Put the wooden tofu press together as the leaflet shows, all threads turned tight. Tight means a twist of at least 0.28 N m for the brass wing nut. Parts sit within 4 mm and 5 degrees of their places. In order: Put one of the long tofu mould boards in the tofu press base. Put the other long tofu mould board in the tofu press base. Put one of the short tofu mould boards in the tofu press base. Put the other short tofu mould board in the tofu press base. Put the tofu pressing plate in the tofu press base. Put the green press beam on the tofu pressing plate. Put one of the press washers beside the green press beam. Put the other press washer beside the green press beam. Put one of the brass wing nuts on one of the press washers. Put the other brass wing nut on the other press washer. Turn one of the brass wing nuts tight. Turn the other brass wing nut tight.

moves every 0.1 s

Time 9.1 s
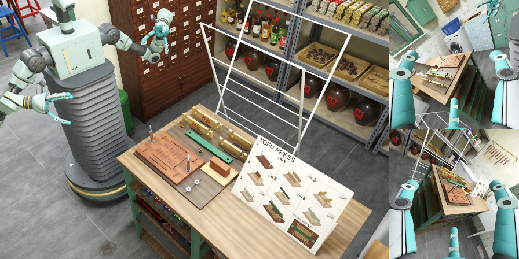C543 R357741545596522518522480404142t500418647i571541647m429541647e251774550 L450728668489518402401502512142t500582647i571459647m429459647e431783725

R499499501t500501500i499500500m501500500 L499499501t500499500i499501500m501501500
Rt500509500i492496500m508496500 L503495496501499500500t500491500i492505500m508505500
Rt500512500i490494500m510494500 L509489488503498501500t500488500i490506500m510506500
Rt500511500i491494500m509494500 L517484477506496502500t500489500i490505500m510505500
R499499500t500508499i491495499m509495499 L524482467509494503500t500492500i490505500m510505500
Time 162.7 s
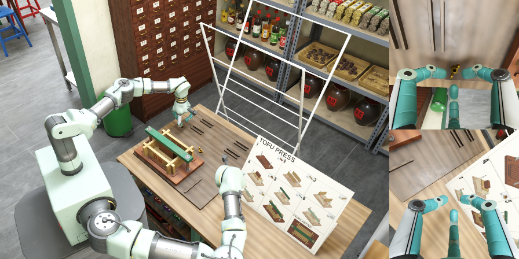C543 R543766454521583552595495470029t500478646i519511647m481511647e524728354 L485796577500600500483500402032t500524632i521488633m479488632e420724551

L498524498t500498499i497502498m503502498
L498520499t500497500i498502500m502501500
L498513499t500496501i497502501m504502501
L499506499i497502501
Lt500496500i496502500m504502500
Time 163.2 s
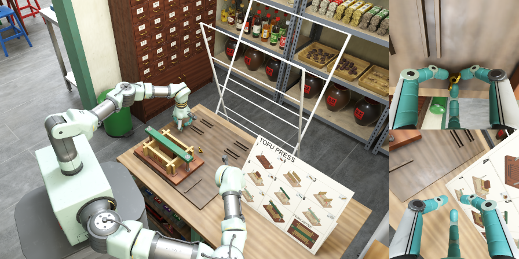C543 R543767454521583552595495470029t500478646i519511647m481511647e524728354 L485804577500600500483500402023t500519633i517490633m483490633e421729550

Lt500496500i496502500m505503500
Lt500496500i496502500
Lt500496500i496502500m504503500
Lt500498500i500499500m505503500
Lt500501499i501500499
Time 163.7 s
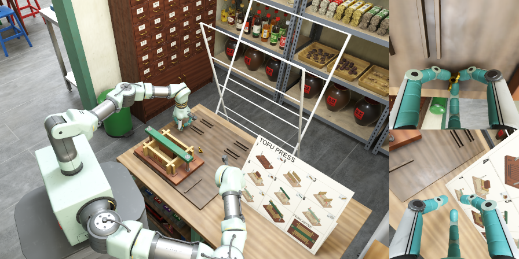C543 R543766454521583552595495470029t500478646i519511647m481511647e524728354 L485804577500600500483500402014t500515633i514492633m487493634e421729550

Lt500499498i496502497m503501497
Lt500496498i492504496m504501496
L498496499t500497498i493503497m502500497
L499492499t500497499i495503498m503501498
L498488499
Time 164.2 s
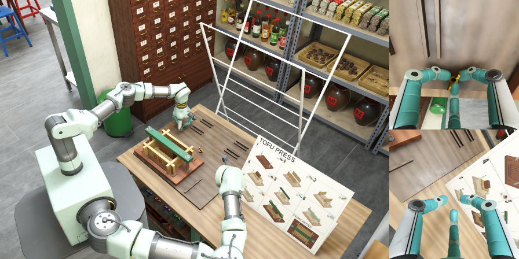C543 R543767454521583552595495470029t500478646i519511647m481511647e524728354 L485804577500600500483500402013t500514632i514492633m488494632e421729550

L499484498i495503497
L499481498
L499479499
L499484499
hold
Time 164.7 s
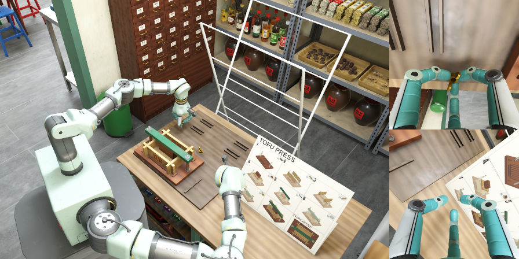C543 R543766454521583552595495470029t500478646i519511647m481511647e524728354 L485797577500600500483500402013t500514632i514492633m488494632e420725551

hold
hold
L489489490500503500500
L478479480499507500500
L464465469499511499500
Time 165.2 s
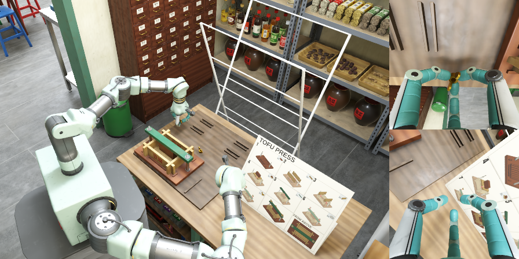C543 R543767454521583552595495470029t500478646i519511647m481511647e524728354 L481793573500600500478500402013t500514632i514492633m488494632e416723553

L455457462498515499500i495504496m504501498
L450452457498517499500t500497498i494504496
L449450455498519499500i494505496m505501497
L449451454498520500500
L449453454498522500500i494504496
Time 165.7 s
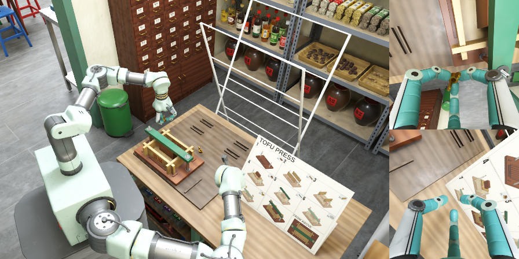C543 R543766454521583552595495470029t500478646i519511647m481511647e524728354 L462774556501600498454499411013t500514632i514493632m488494632e392712559

L449461455497524499500
L453472458497524499500
L466491470497519499500
L481507483498512500500
L493513493
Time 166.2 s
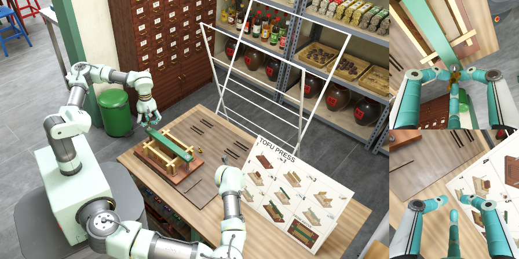C543 R543766454521583552595495470029t500478646i519511647m481511647e524728354 L447767543502600495433498426013t500514632i514493632m488494632e377709559

L498510498
L499504499
L499501499
hold
hold
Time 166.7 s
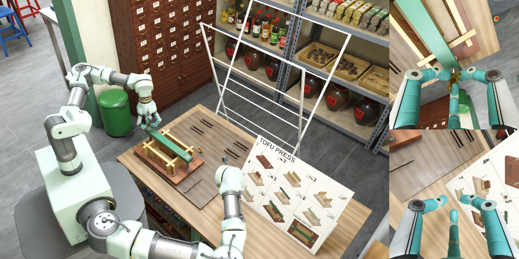C543 R543766454521583552595495470029t500478646i519511647m481511647e524728354 L447770542502600494432497427013t500514632i514493632m488494632e376710559

Lm504502498
hold
hold
L499499499
L499500499
L499502499
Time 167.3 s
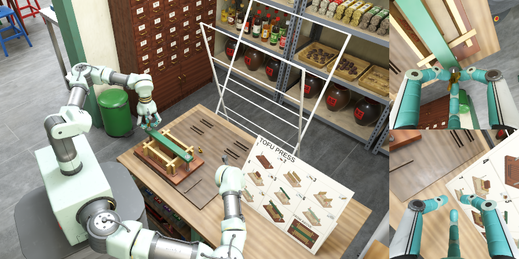C543 R543766454521583552595495470029t500478646i519511647m481511647e524728354 L447770542502600494432497427013t500514632i514493632m488494632e376710559

L499504500
L499505500
L499505499
L499504499
L499504499
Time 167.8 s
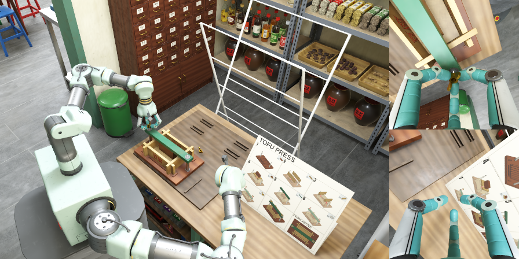C543 R543767454521583552595495470029t500478646i519511647m481511647e524728354 L447773542501600494432497427013t500514632i514493632m488494632e376711559

L499505499
L499506499
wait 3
Li495503497m502501499
Lt500499500i498501499m501500500
Lt500501500i501500500m499500500
Lt500502500i502499500m498499500
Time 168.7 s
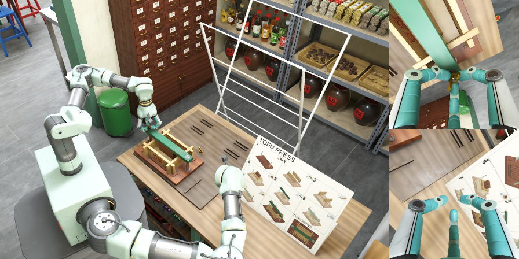C543 R543766454521583552595495470029t500478646i519511647m481511647e524728354 L447775542502600494432497427014t500515632i514492633m488494632e376712559

Lt500504500i503499500m497498500
Lt500505500i504498500m496498500
Lt500506500i505497500m495496500
Li502498500
hold
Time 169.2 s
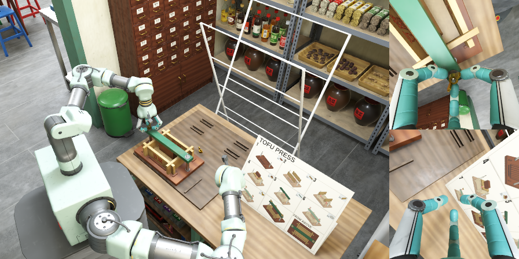C543 R543767454521583552595495470029t500478646i519511647m481511647e524728354 L447775542502600494432497427027t500522632i519489633m482490632e376712559

hold
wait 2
L500496499t500502500i502499500m498499500
L500483499
L503468498500498500500
L516453496500493501500
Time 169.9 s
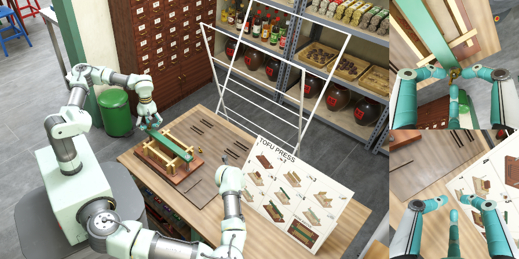C543 R543767454521583552595495470029t500478646i519511647m481511647e524728354 L447771543502600494432497427031t500524632i521488633m480488632e377710559

L532449492499487502500
L553461488499483503500
L568479485499480503500
L576499483499480503500
L577514483499480503500
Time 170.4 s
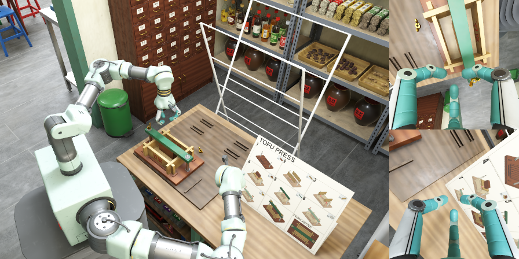C543 R543767454521583552595495470029t500478646i519511647m481511647e524728354 L471758538499600492453493412032t500524632i521488633m480488632e399702556

L574525484499481503500
L571533485500481502500
L567542486500482502500
L562550487500483502500
L552558489500484502500
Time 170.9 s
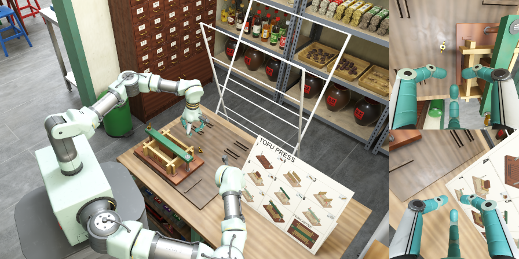C543 R543766454521583552595495470029t500478646i519511647m481511647e524728354 L501774532496599490478490403032t500524632i521488633m480488632e429710545

L541563492500486501500
L525559495500490501500
L512550498501493500500
L503531500
L499515501
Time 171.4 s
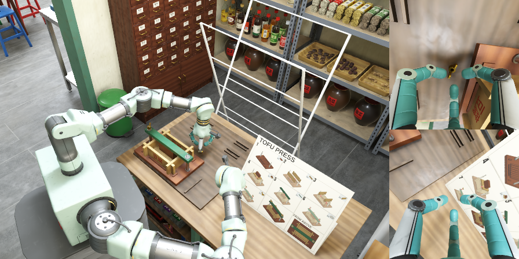C543 R543767454521583552595495470029t500478646i519511647m481511647e524728354 L510795531496599490491490401032t500524632i521488633m480488632e442725536

L498504500500500499500
L498500500
hold
hold
L498509500t500499500i499500500m501500500
L497519500m500500501
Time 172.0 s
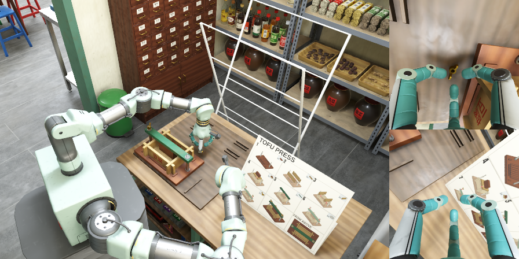C543 R543767454521583552595495470029t500478646i519511647m481511647e524728354 L510796531496599490491490401032t500524632i521488633m480488632e442726536

L497524500500499500500t500497500i497502499m503502499
L498521500t500497500i497502500m503502500
L498513500t500496500i496503500m504503500
L498507500t500496500i496502500m504502500
Li496502500m504502500
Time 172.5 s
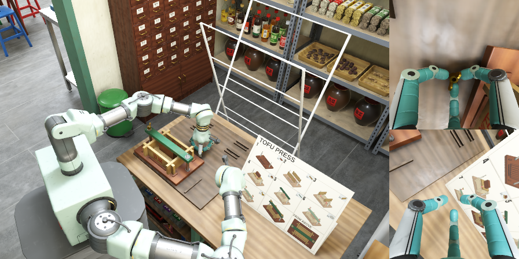C543 R543767454521583552595495470029t500478646i519511647m481511647e524728354 L510804531496599490491490401022t500519632i517491632m484491632e442731535

Lt500497500i496502500m504502500
Lt500497500i496502500m504502500
Lt500496500i501500500m504502500
Lt500496500i501500500m500499500
Lt500496500m499499500
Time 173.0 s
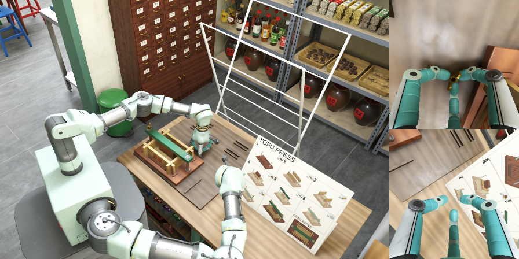C543 R543767454521583552595495470029t500478646i519511647m481511647e524728354 L509804531496599490491490401015t500514633i515492633m487492633e442731535

Lt500500499i498501499m502501498
Lt500499498i495503497m506504496
L498496500t500498497i493504496m508505495
L498492499t500497498i494503497m506503497
L498488499
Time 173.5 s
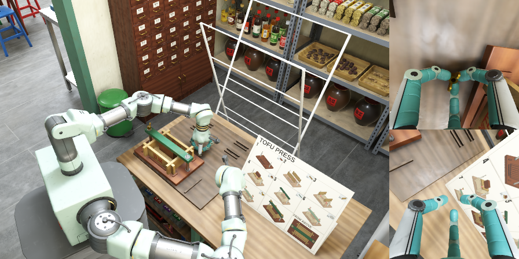C543 R543767454521583552595495470029t500478646i519511647m481511647e524728354 L509804531496599490491490401013t500514631i514493632m488494632e442730535

L498485499
L499481500t500498499i495501497
L499479500t500499500i496501498m504501499
L499483500
Lm504501498
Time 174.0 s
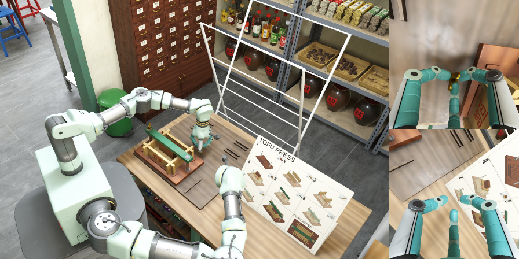C543 R543767454521583552595495470029t500478646i519511647m481511647e524728354 L509797531496599490491490401013t500514632i514492632m488494633e441726536

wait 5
L498498500
hold
hold
L495483493500499500500
L492466486500497499500
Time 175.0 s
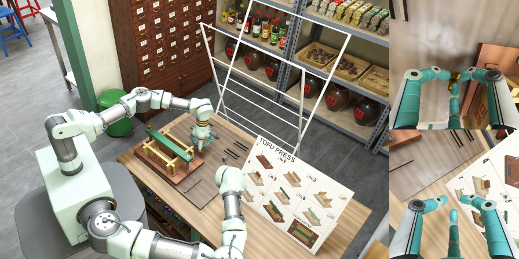C543 R543767454521583552595495470029t500478646i519511647m481511647e524728354 L509796531496599490492490401013t500514632i514492632m488494633e441725537

L487445475500494499500e489473510
L483435467500492499500e489467509
L480429459500490500500e490467506
L477430455500488500500e492465503
L475436449499485500500t500498499i495502497m505501497
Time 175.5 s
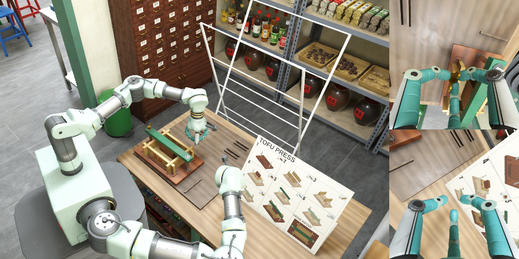C543 R543766454521583552595495470029t500478646i519511647m481511647e524728354 L503771517499600490503490400013t500514632i514492632m488494633e435712541

L473447445499483500500i494502497m506501497
L475479449499483500500t500497498
L479511458499484500500
L486531474499489500500
L493532487
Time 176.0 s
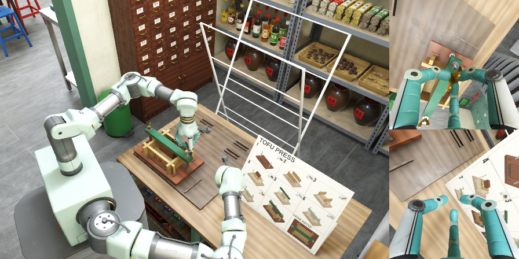C543 R543767454521583552595495470029t500478646i519511647m481511647e524728354 L495764498501599490525490404013t500514632i514492632m488493632e434710541

L497522496499497500500t500498499
L498512499i494502496
hold
L498501500
Li495502497m505502497
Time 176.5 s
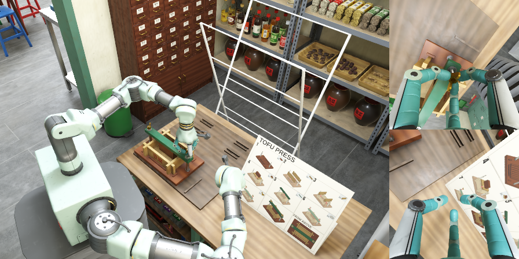C543 R543767454521583552595495470029t500478646i519511647m481511647e524728354 L494770497502599489527489404013t500514632i514492632m488493632e434715542

Lt500499500i495501498m504501498
hold
hold
L499499500
L499500501
L499502501
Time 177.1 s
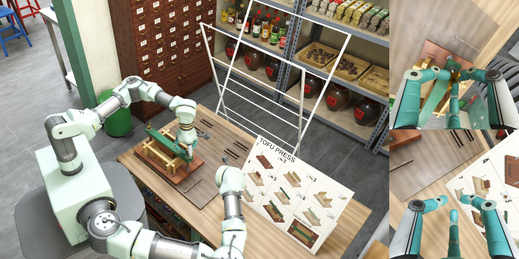C543 R543767454521583552595495470029t500478646i519511647m481511647e524728354 L494770497502599489527489404013t500514632i514492632m488493633e434715542

L499504500
L498505500
L498505500
L498506500
L498507500t500498499i495502497
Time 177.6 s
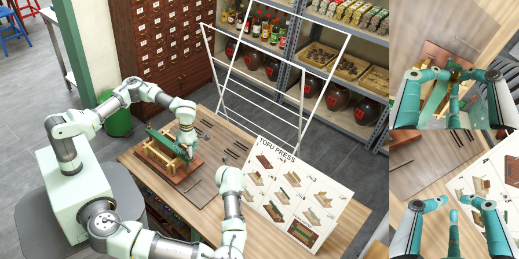C543 R543766454521583552595495470029t500478646i519511647m481511647e524728354 L494772497502599489527489404013t500514632i514492632m489494632e434716542

L498509500i494502497
L498509500t500497498i494502497m504501499
L498509500
hold
Lm503500501
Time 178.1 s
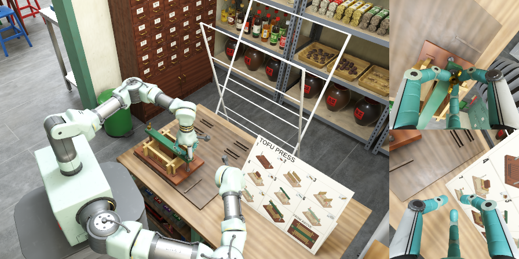C543 R543766454521583552595495470029t500478646i519511647m481511647e524728354 L494773497502599489527489404012t500515632i514493631m490494629e434717542

hold
hold
Lm502500503
L498504500
L498501500
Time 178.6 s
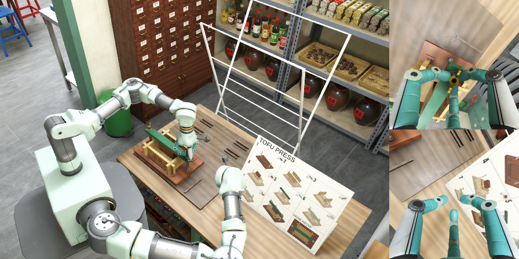C543 R543767454521583552595495470029t500478646i519511647m481511647e524728354 L494775497502599489527489404012t500514631i513492631m490493632e434718542

L498496500i496503498m503502498
hold
L498496500i497504498m502501498
Lt500498499m501501499
Lt500497498m502501498
